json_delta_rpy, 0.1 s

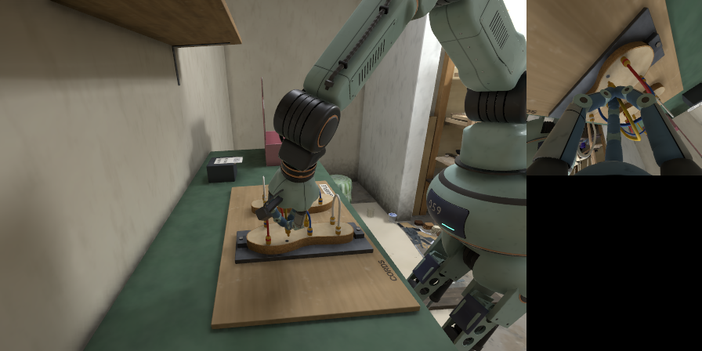R 526 128 101, 7 -40 -91, 26 -88 41, 0, tips 0 -5 148, 7 4 148, -6 2 148. Base. Camera 593 605 393, -4 -93 -36, -100 6 -5

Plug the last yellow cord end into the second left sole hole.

{"arm": {"position": {"x": 0.2, "y": 0.0, "z": -1.1}, "rotation": {"roll": 0.3, "pitch": -1.5, "yaw": 0.0}, "grip": 0.14}}
